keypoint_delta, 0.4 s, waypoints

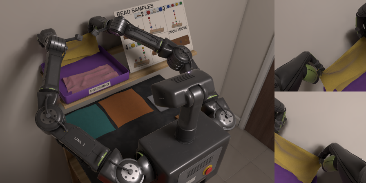R -208 624 1161, -37 85 38, -53 -53 66, 0, tips 13 54 118, 20 60 126, 4 61 124, -12 55 121, -27 57 109. L -377 626 1052, -24 84 49, 42 54 -73, 0, tips 11 -44 120, 22 -47 124, 5 -59 123, -13 -47 121, -27 -49 109. Base. Camera 1119, 1 65 76, 100 -2 0

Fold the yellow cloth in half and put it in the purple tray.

R513486480517513477516517479t506522486i500475489m501491496r500500500l500500500 L516471481514513474513518476t509474485i496521488m499506498r500500500l500500500 B500500500
